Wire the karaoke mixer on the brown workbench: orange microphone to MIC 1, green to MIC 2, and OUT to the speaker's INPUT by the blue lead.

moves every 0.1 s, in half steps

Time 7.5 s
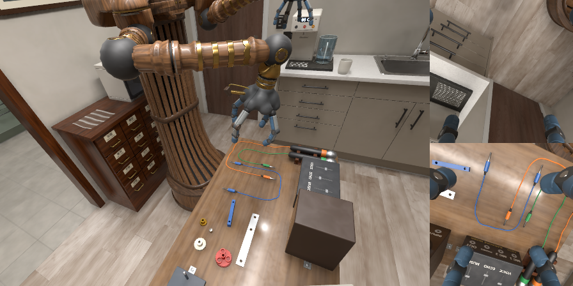C539 R524610395477597506573514567132t500420679i572500679m500572679r428500679e435534387 L614558592500600500437500422196t500610679i610500679m500390679r390500679e555503509

R505542526501506510500t500509500i488500500m500488500r512500500
R507544525502508512500t500509500i488500500m500488500r512500500
R506544523502508512500t500509500i488500500m500488500r512500500
R507544525501506510500t500511500i488500500m500487500r512500500e542522511
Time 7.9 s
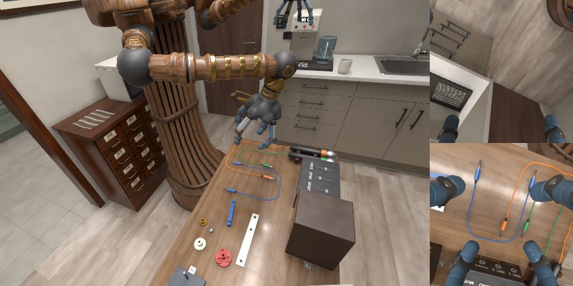C539 R525620400468594509575519563107t500431679i558500679m500558679r442500679e443540388 L614558592500600500437500422196t500610679i610500679m500390679r390500679e555503509

R506542523499506511500t500512500i487500500m500487500r513500500e541522514 Le502508499
R507540525499506511500t500512500i487500500m500487500r513500500e543528515
R505542526501508510500t500513500i487500500m500487500r513500500e539532514
R504546524501508510500t500513500i487500500m500487500r513500500e539536516
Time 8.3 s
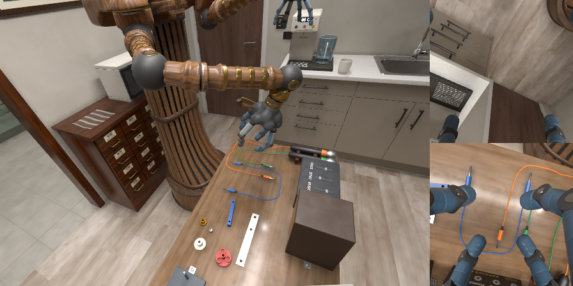C539 R526629405462592511576525560079t500445679i544500679m500544679r456500679e450545391 L614557592500600500437500422196t500610679i610500679m500390679r390500679e555503508

R506546523501506510500t500513499i487500499m500487499r513500499e540538518
R506542523501506510500t500513499i486500499m500486499r514500499e543530519
R505544526502508512500t500513500i487500500m500487500r513500500e543530521
R506542523501508510500t500511500i495500500m500495500r505500500
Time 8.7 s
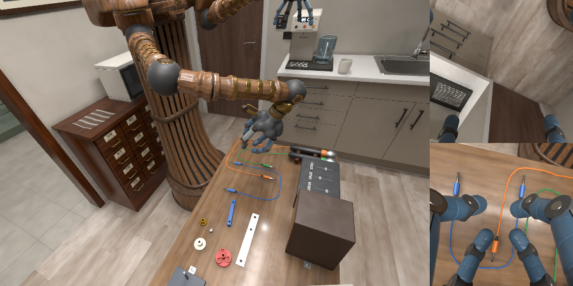C539 R528640411454587515577532555043t500464679i527500679m500527679r473500679e458552395 L614558592500600500437500422196t500610679i610500679m500390679r390500679e555503509

R506542523501506510500t500512500i495500500m500495500r505500500
R504544524501506510500t500506500i498500499m500498499r502500499
R504544524501508510500t500504497i488500495m500488495r512500495
R507544525501508510500t500502500i498500500m500499500r502500500
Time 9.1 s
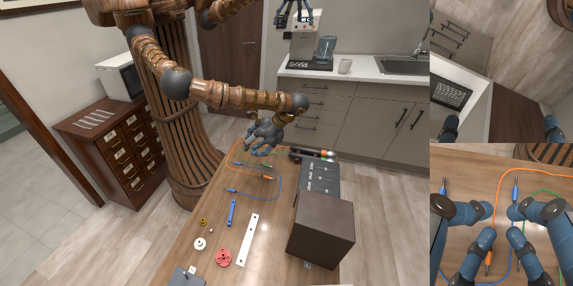C539 R529650416447583519577537551027t500473677i520500677m500520677r480500677e465560399 L614558592500600500437500422196t500610679i610500679m500390679r390500679e555503509

R506544523501506510500t500502499i499500499m500499499r501500499
R504544524501506510500t500509497i490500495m500490495r510500495e543532534
R504544524501508510500t500500501i502500501m500502501r498500501e544532536
R504544524499508511500t500499501i500500501m500500501r500500501e543534538
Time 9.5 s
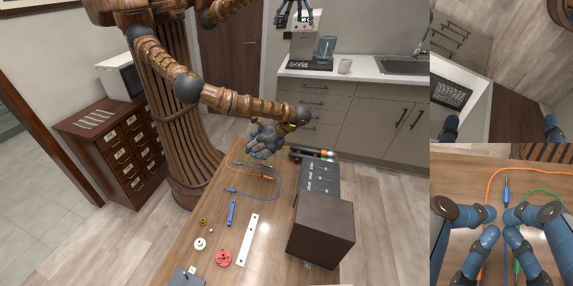C539 R530659420442578523576543548018t500478676i516500675m500516675r484500675e472567406 L614558592500600500437500422196t500610679i610500679m500390679r390500679e555503508

R503542522499506511500t500505497i492500496m500493496r508500496
R505536520501504508500t500499501i503500502m500503502r497500502
R502520512t500504499i496500498m500496498r504500498
R498506505500502500500t500506497i492500495m500492495r508500495
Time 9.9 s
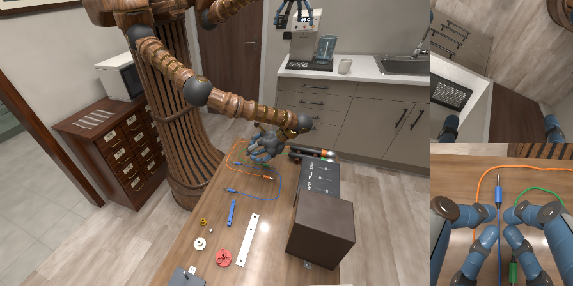C539 R531666424438574525575547546020t500478677i517500676m500517676r483500676e478573412 L614558592500600500437500422196t500610679i610500679m500390679r390500679e555503509

Rt500499502i507500503m500506503r494500503
Rt500496503
Rm500510505r489500505
hold
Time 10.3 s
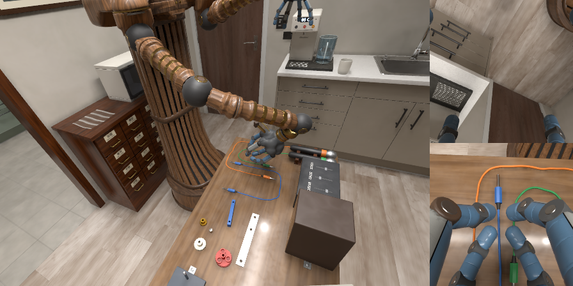C539 R531666424438574526576547545025t500477679i522500679m500521679r479500679e478573412 L614558592500600500437500422196t500610679i610500679m500390679r390500679e555503509

R498496501i501500500
R496496501m500501500
hold
hold
hold
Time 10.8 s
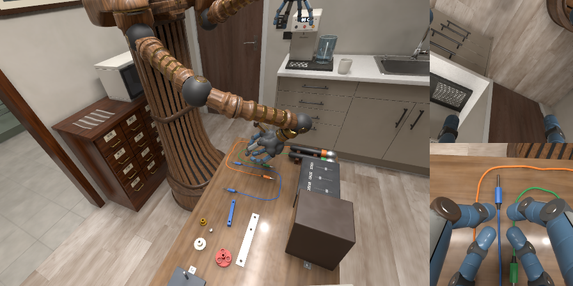C539 R531666424438574526576547545027t500477679i523500679m500523679r477500679e477573412 L614558592500600500437500422196t500610679i610500679m500390679r390500679e555503509

R475512508
R451528517500498500500
R438538521e459520480
R439540521500498500500
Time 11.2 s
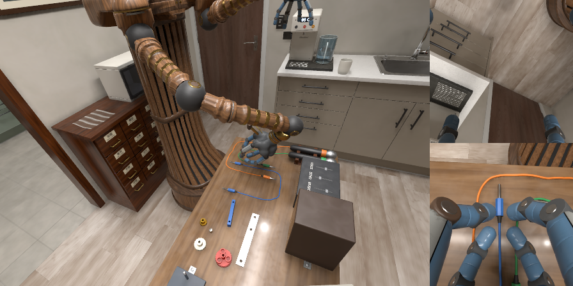C539 R522672427438574525575547546027t500477679i523500679m500523679r477500679e470576407 L614558592500600500437500422196t500610679i610500679m500390679r390500679e555503509

R452538514
R470536510
R483534506
R491528505
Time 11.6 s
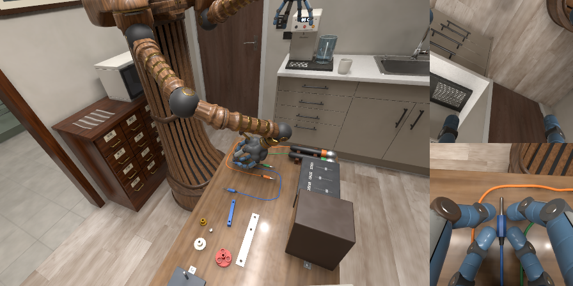C539 R515680429438574525575547547027t500477679i523500679m500523679r477500679e465581406 L614558592500600500437500422196t500610679i610500679m500390679r390500679e555503509

R497520503
R496514501
R496508501
hold
